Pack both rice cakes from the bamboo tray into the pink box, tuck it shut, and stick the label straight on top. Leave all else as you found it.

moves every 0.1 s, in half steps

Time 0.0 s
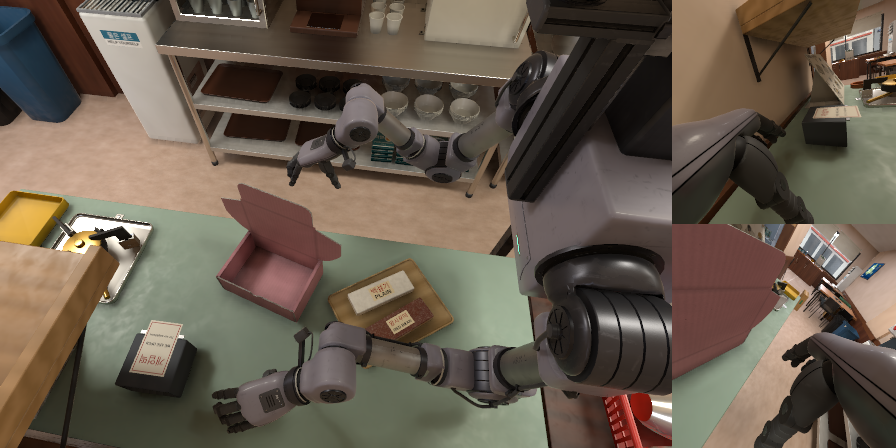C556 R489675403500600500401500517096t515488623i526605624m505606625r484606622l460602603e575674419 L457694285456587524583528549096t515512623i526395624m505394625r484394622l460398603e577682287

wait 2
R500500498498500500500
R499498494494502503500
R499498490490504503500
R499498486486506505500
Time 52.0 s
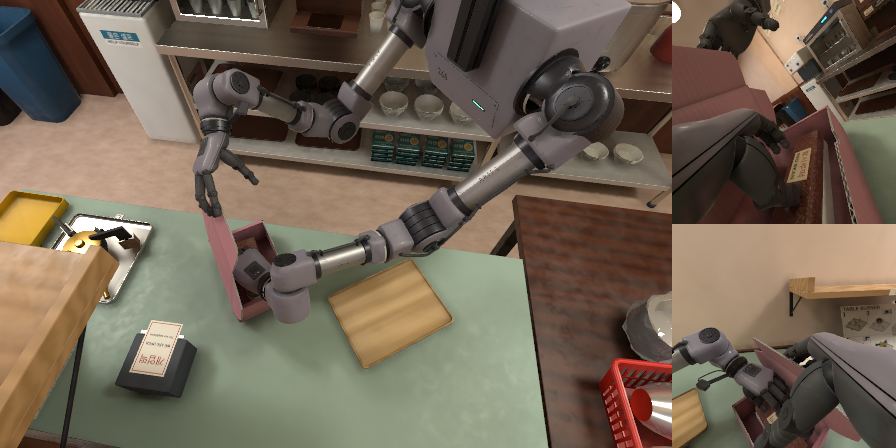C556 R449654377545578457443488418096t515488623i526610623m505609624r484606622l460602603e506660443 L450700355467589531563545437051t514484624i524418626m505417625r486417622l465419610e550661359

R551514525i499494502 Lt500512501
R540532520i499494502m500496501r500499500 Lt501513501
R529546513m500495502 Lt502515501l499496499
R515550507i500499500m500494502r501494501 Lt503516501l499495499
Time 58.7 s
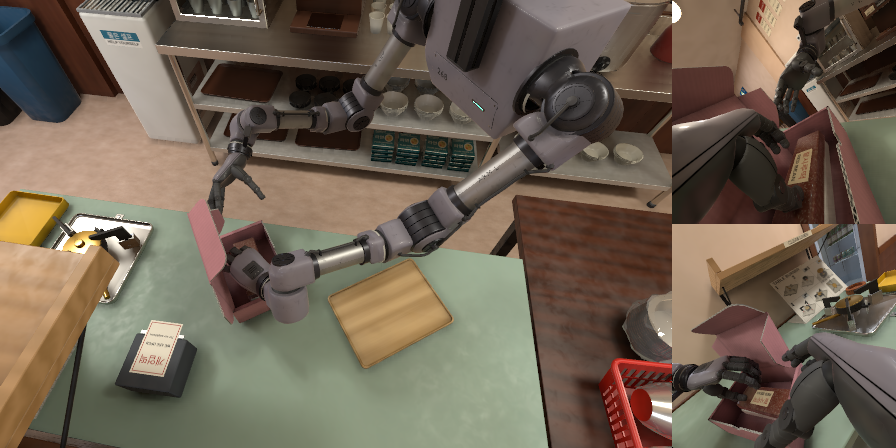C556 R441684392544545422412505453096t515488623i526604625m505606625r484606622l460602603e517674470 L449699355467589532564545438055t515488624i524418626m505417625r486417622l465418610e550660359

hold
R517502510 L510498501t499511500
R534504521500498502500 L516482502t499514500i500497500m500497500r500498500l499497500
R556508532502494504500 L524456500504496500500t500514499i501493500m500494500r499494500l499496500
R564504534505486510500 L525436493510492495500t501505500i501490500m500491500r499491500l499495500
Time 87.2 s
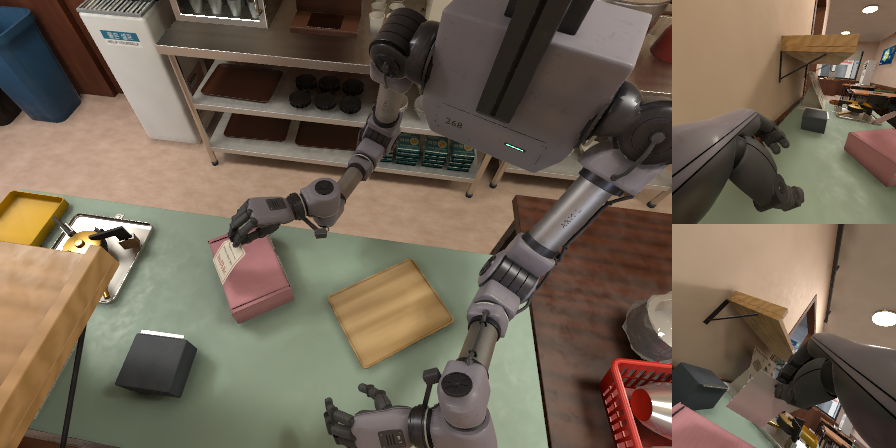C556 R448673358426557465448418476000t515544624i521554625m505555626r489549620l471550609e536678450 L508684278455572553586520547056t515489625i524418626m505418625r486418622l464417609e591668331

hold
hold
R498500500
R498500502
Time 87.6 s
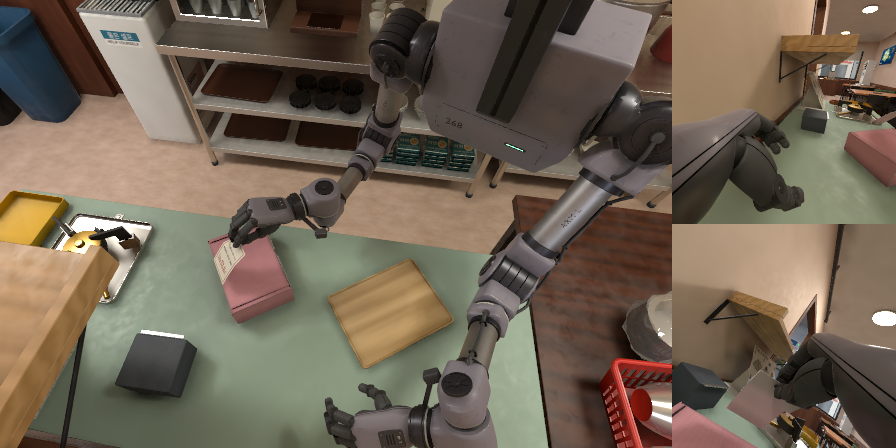C556 R448673358426558465448418476000t515544624i521554625m505555626r489549620l471550609e536678450 L508684278455572553586520547056t515489625i524418626m505418625r486418622l464417609e591668331

hold
hold
hold
R502508502
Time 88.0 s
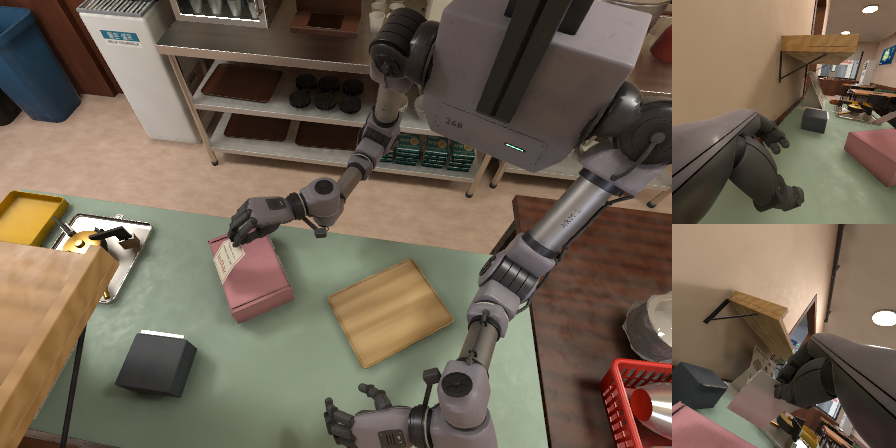C556 R448673358426557465448418476000t515544624i521554625m505555626r489549620l471550609e536678450 L508684278455572553586520547056t515489625i524418626m505418625r486418622l464417609e591668331

R505516506500502500500
R509528511500504500500
R511534513
R515538512500502500500
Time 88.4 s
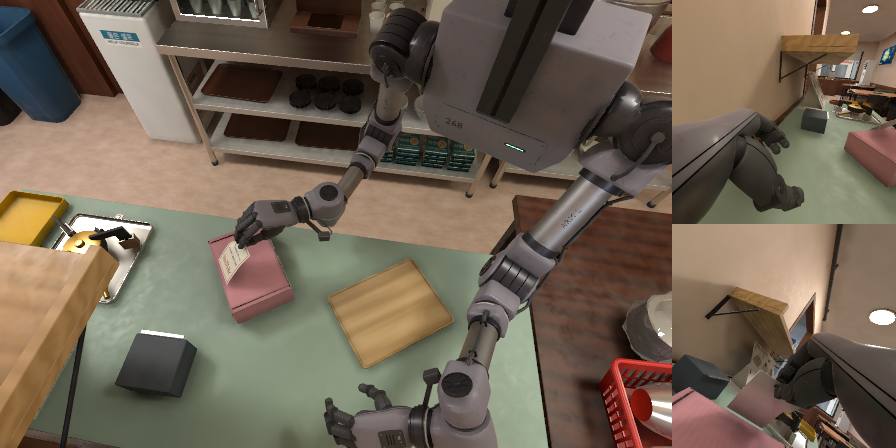C556 R450679360425557466447418477000t515544624i521554625m505555626r489549620l471550609e537677452 L508684278455572553586520547056t515489625i524418626m505418625r486418622l464417609e591668331

R517538510
R521538510
R523540512
R521540512
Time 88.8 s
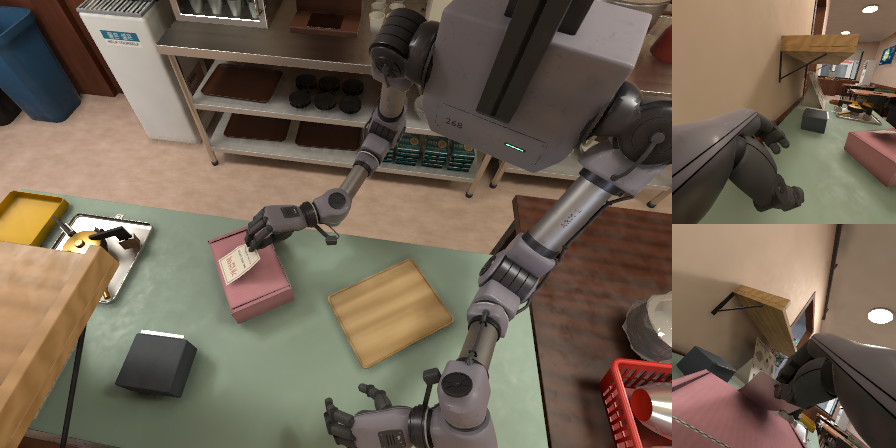C556 R454687362425557467447418477000t515544624i521554625m505555626r489549620l471550609e540676455 L508684278455572553586520547056t515489625i524418626m505418625r486418622l464417609e591668331

R517538508
R513530505
R508522503t502513495i499490496m500494497
R504512502t501505499i500497499m500498499
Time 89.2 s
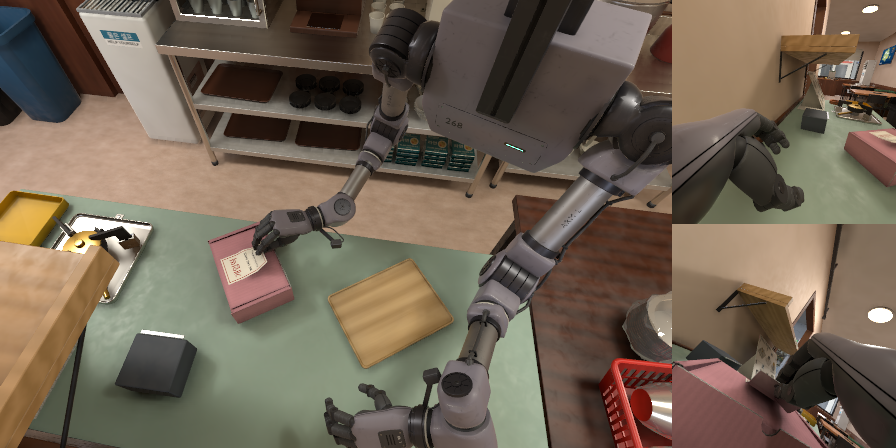C556 R457693363425557467447418477000t515544624i521554625m505555626r489549620l471550609e542675457 L508684278455572553586520547056t515489625i524418626m505418625r486418622l464417609e591668331

Rt500499500i500501500m500501500
Rr500501500l500501500
Rt500499500i500501500m500501500r500502500l500502500
Rt500499500i500501500m500501500
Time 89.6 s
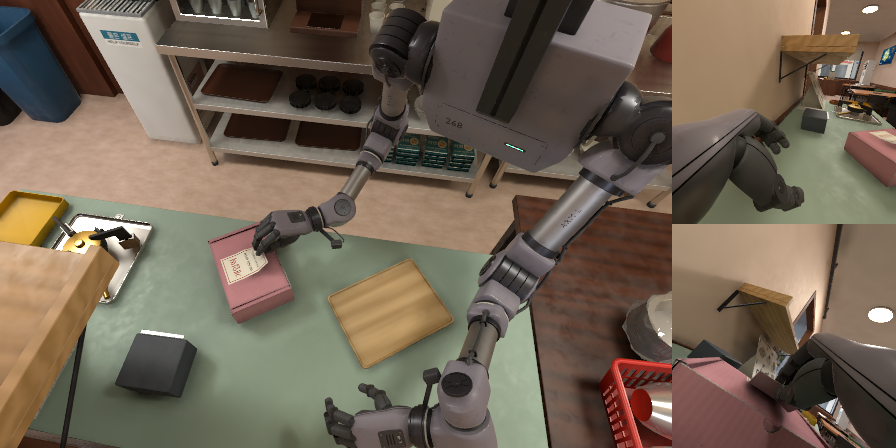C556 R457693363425557467447418477000t515542625i521556626m505556626r489550620l471551609e542675457 L508684278455572553586520547056t515489625i524418626m505418625r486418622l464417609e591668331

Rt500497500i500503500m500503500r500504500l499504500
Rt500490500i501506500m500506500r499508501l499505500
Rt500486499i501507500m500507500r499509501l498508500
Rt500487499i500504500m500504500r499508501l499505500
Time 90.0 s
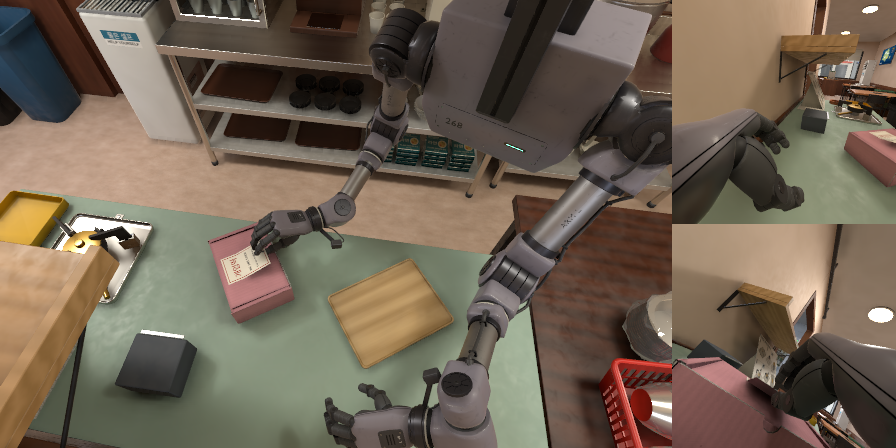C556 R457693363425557467447418477015t515532624i522562626m505563626r488559621l470558609e542675457 L508684278455572553586520547056t515489625i524418626m505418625r486418622l464417609e591668331

Rt500491499m500501500l499506500
Rt500495499r500503500l499505500
hold
R506500499t501500500
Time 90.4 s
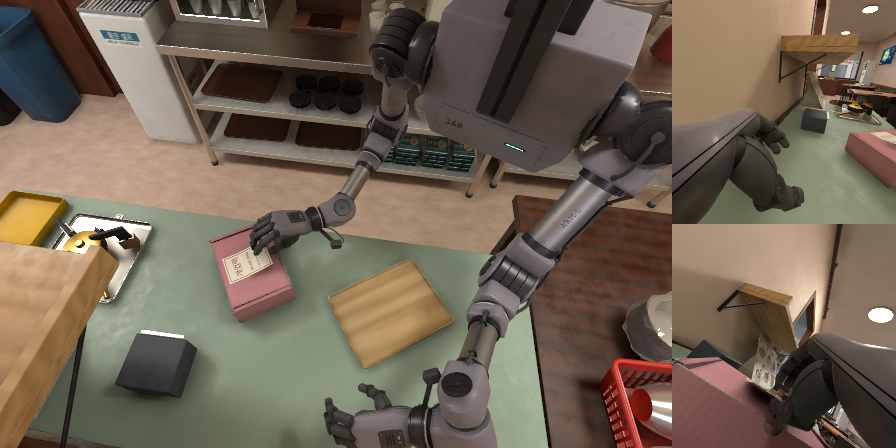C556 R457693363425557467447418477022t515526623i522563626m505563626r488562621l469563609e542675457 L508684278455572553586520547056t515489625i524418626m505418625r486418622l464417609e591668331

R512498499500500498500t500502501
R520496496501500492500t500503501
R522496496502498484500t500503501
R519496494505496473500t500503501
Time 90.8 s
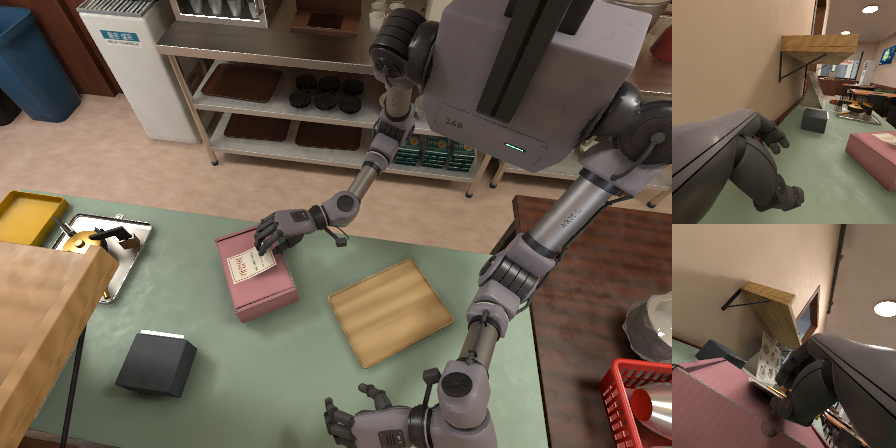C556 R460693363431564467441423475019t515529624i522562626m505563626r488563621l468564609e547675455 L508684278455572553586520547056t515489625i524418626m505418625r486418622l464417609e591668331

R514496497507496467500t500503500
R508496495506498465500
R502496496506498463500
R496498496506496461500
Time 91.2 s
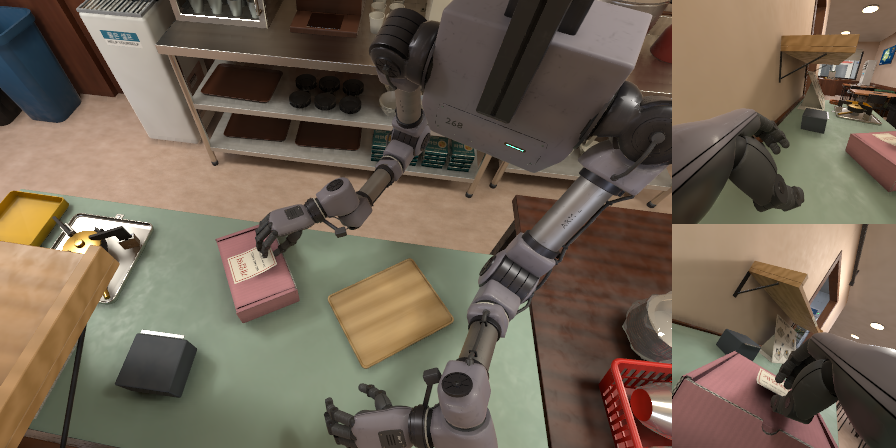C556 R462693362451581468424442471016t515531624i522562626m505563626r488563621l468564609e556676447 L508684278455572552586520547056t515489625i524418626m505418625r486418622l464417609e591668331

R492500499508494457500
R490504497511494447500
R489506495512492440500
R489508493514490438500
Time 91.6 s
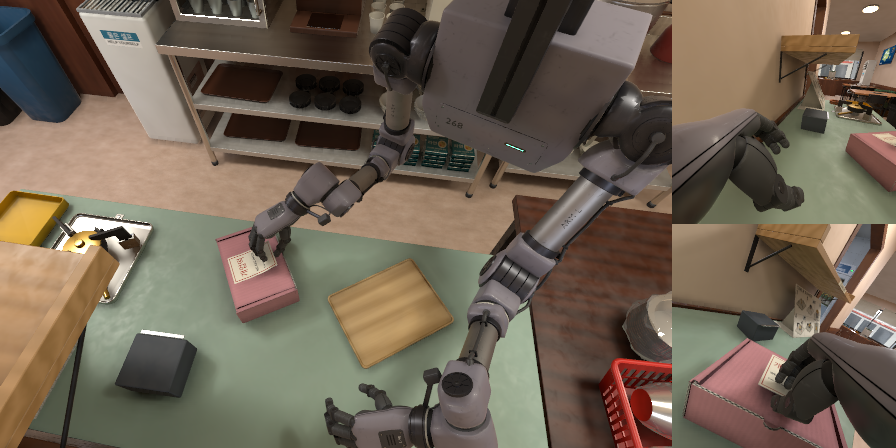C556 R462694361487595472410477464016t515531624i522562626m505563626r488563621l468564609e545680441 L508684278455572552586520547056t515489625i524418626m505418625r486418622l464417609e591668332

R488510497512492444500t500498500i500502500m500502500r500502501l500502500
R490514501510496459500t500495500i500505500m500505500r500505501l499505500
R496516502505498475500t500493500i501508500m500508500r499508500l498507500
R502514502503500488500t500494500m500507500
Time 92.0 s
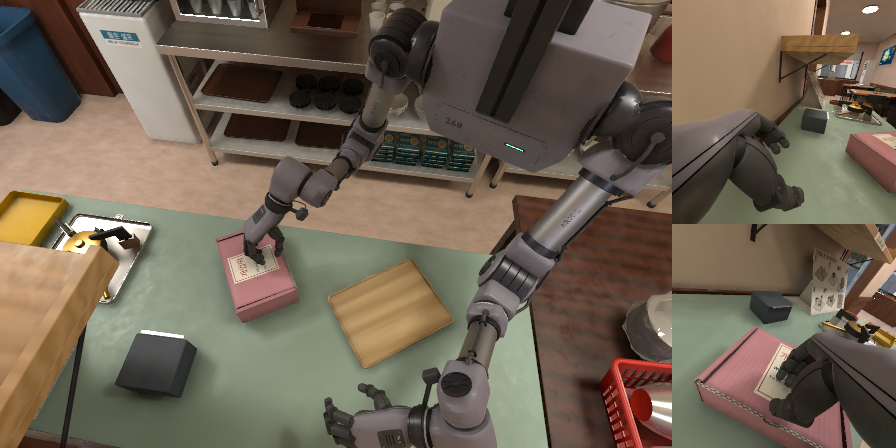C556 R461696361512597477408502460027t515525624i522569626m505567625r488566620l467569609e523679444 L508684278455572552586520547056t515489625i524418626m505418625r486418622l464417609e591668332

R508512503501500494500t500496500i500503500m500506500r499507501
R508508503t500499500m500506501r499507502
R508506503
R502500502500500500500r500506502
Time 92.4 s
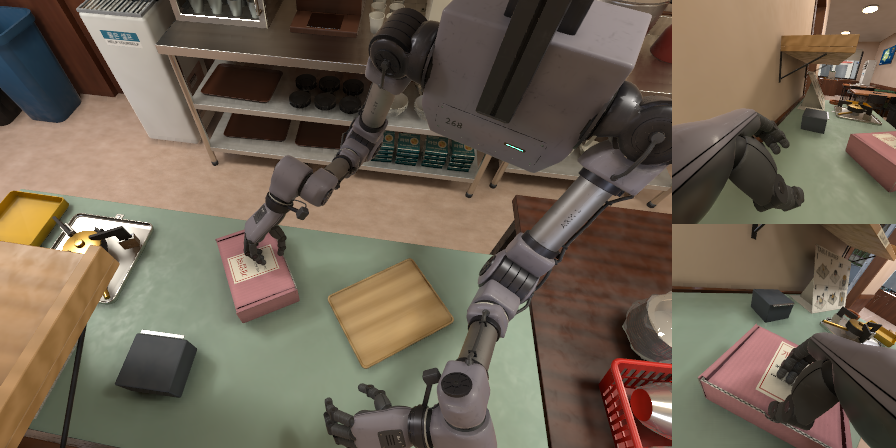C556 R462696362513597478408503460033t515523624i523570626m505572625r487570621l467571609e523679444 L508684278455572553586520547056t515489625i524418626m505418625r486418622l464417609e591668331

R494492497498500502500m500502501
R471486487495502509500m500499500
R449484477491502515500m500498500r500499500
R437490470490500521500r500497500
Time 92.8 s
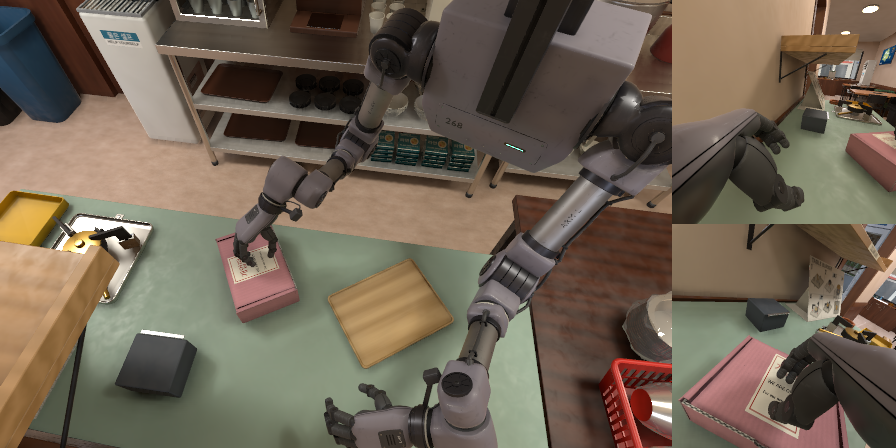C556 R454693358506596474408495460033t515523624i523570626m505572625r487574622l467571609e519679443 L508684278455572552586520547056t515489625i524418626m505418625r486418622l464417609e591668331

R437500470490500521500m500498500
R451512477492500517500m500499500
R468520485
R485520491500500500500
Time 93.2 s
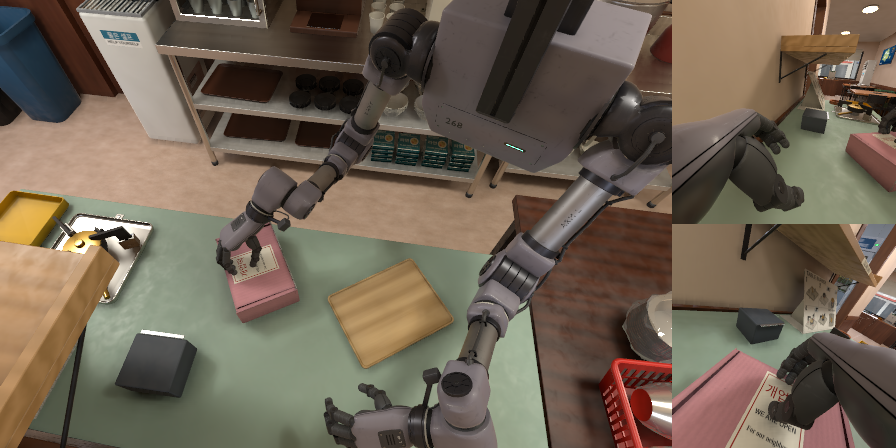C556 R445695354497595470409485460032t515523624i523570626m505570625r487571622l467571609e516678441 L508684278455572553586520547056t515489625i524418626m505418625r486418622l464417609e591668331

R494514497503500494500
R496512498505500487500
R498508498507502487500t500499500i500502500m500502500r500501499l500502500
R500492500505502489500t500495500i501506500m500505500r500505500l499505500
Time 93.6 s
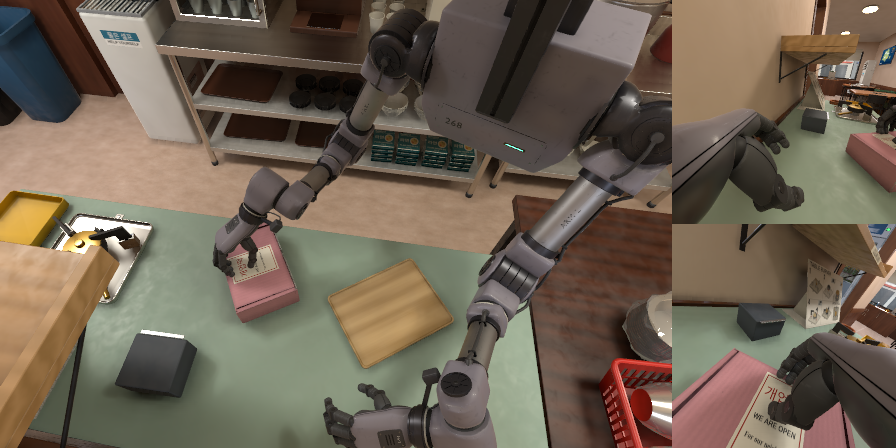C556 R444696353504596474408493461034t515522624i523571626m505571625r487571621l467572609e512678439 L507684278455572552586520547056t515489625i524418626m505418625r486418622l464417609e591668331

R504472502t500491500i501509500m500509500r499511500l498508500
R502444502t500489500i501510500m500511500r499513500l498510500
R504424502t500491500i501508500m500509500r499509500l499506500
R511406505l499505500
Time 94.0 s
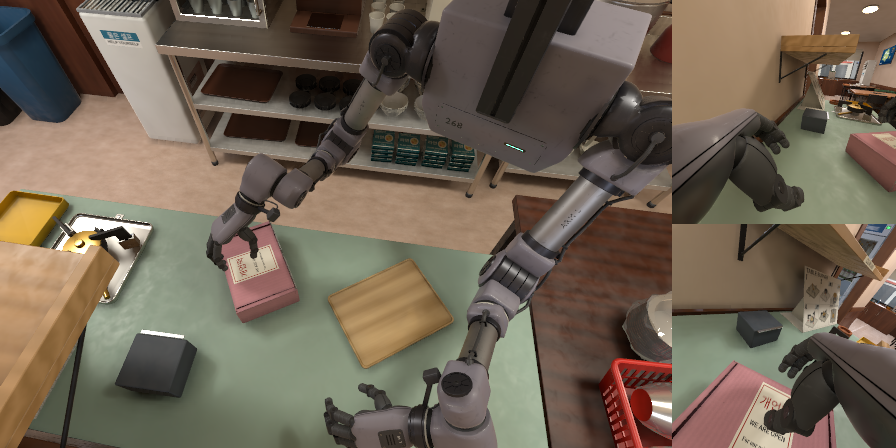C556 R445683354505596474408494461057t515511624i524583626m505583625r486584621l465582610e506676438 L508684278455572553586520547056t515489625i524418626m505418625r486418622l464417609e591668331

R517396506
R517400508i500501500
R515406507
R511434505
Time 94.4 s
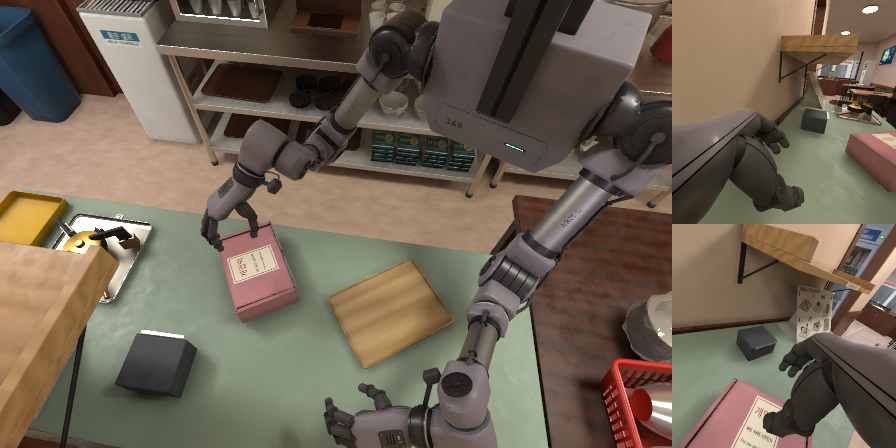C556 R448663355505596474408494461060t515509624i524584626m505584625r486585622l464584610e496672435 L508684278455572553586520547056t515489625i524418626m505418625r486418622l464417609e591668331

R506466503
R504488502
hold
hold
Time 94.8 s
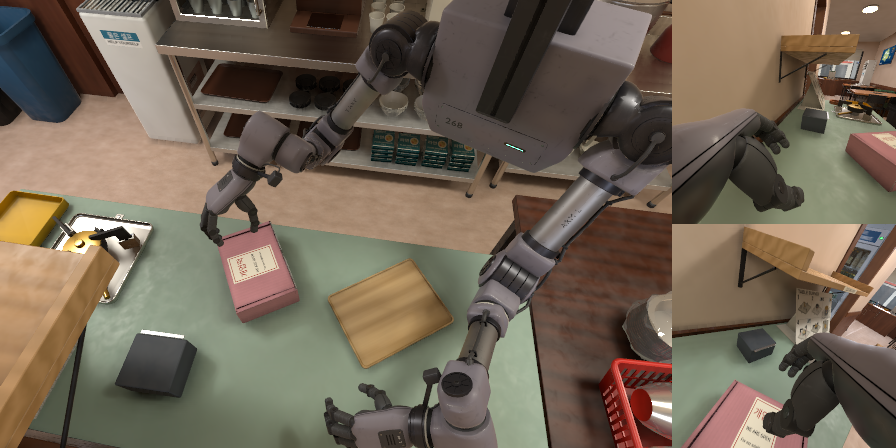C556 R449661356505596474408494461060t515509624i524584626m505584625r486585622l464584610e494671434 L508684278455572553586520547056t515489625i524418626m505418625r486418622l464417609e591668331

hold
R500500500
hold
hold
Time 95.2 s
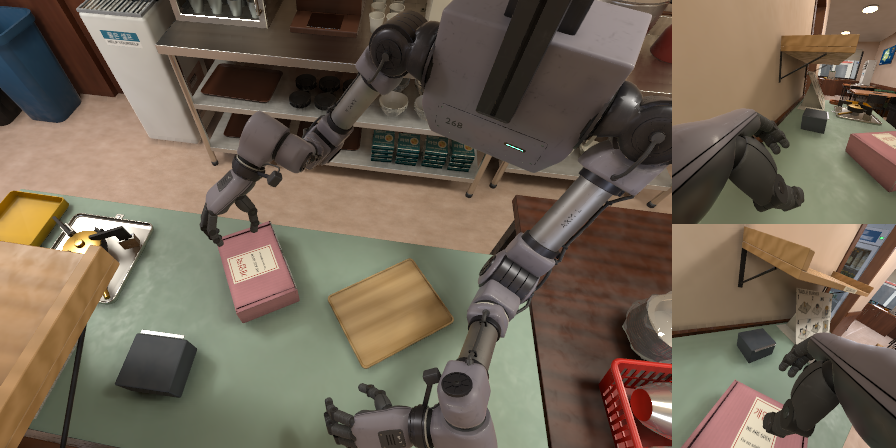C556 R449661356505596474408494461060t515509624i524584626m505584625r486585622l464584610e494671434 L508684278455572553586520547056t515489625i524418626m505418625r486418622l464417609e591668331

hold
hold
hold
hold
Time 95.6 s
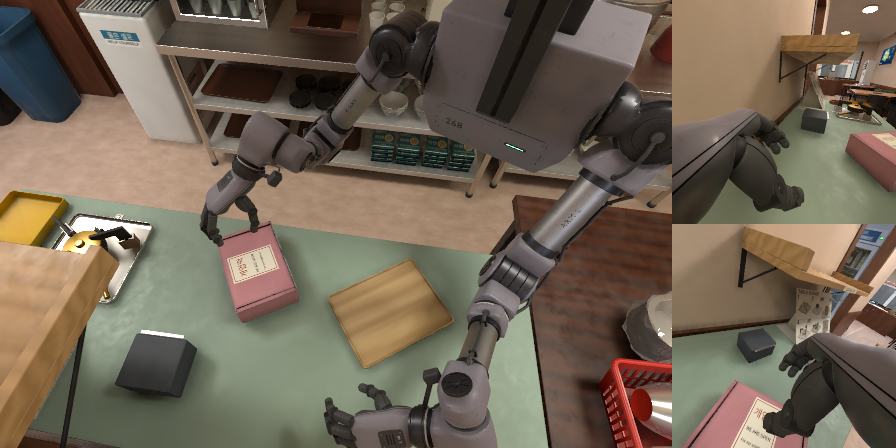C556 R449661356505596474408494461060t515509624i524584626m505584625r486585622l464584610e494671434 L508684278455572553586520547056t515489625i524418626m505418625r486418622l464417609e591668331

done
